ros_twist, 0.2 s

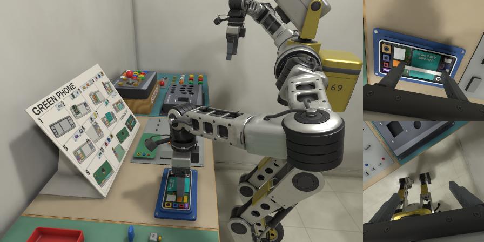R 299 -165 272, 0 0 -100, 0 -100 0, 110. L 301 414 26, 0 0 -100, 30 -95 0, 80. Base. Camera 118 894 496, 32 -82 -47, -93 -37 2

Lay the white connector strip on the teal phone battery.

right_twist: {linear: {x: 0.000, y: 0.000, z: 0.000}, angular: {x: 0.00, y: 0.00, z: 0.00}}
right_gripper: {position: 0.110}
left_twist: {linear: {x: 0.000, y: 0.000, z: 0.000}, angular: {x: 0.00, y: 0.00, z: 0.00}}
left_gripper: {position: 0.095}
cmd_vel: {linear: {x: 0.000, y: 0.000}, angular: {z: 0.00}}
